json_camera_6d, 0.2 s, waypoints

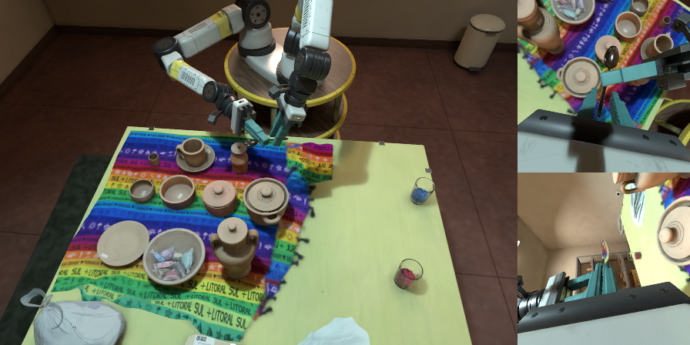R 17 -98 1111, 60 65 -47, -12 65 75, 2. L 52 -106 1116, -33 65 68, -21 -75 62, 27. Camera 1089, -2 -64 -77
{"right": {"position": [0.017, -0.098, 1.111], "rotation": [-0.789, 0.391, -0.473, -0.124, 0.654, 0.747], "gripper": 0.002}, "left": {"position": [0.052, -0.106, 1.116], "rotation": [-0.923, -0.063, -0.380, -0.205, -0.755, 0.623], "gripper": 0.027}}

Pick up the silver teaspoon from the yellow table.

{"right": {"position": [0.017, -0.099, 1.111], "rotation": [-0.790, 0.390, -0.473, -0.127, 0.651, 0.748], "gripper": 0.000}, "left": {"position": [0.060, -0.107, 1.118], "rotation": [-0.776, -0.260, -0.574, -0.207, -0.756, 0.622], "gripper": 0.027}}
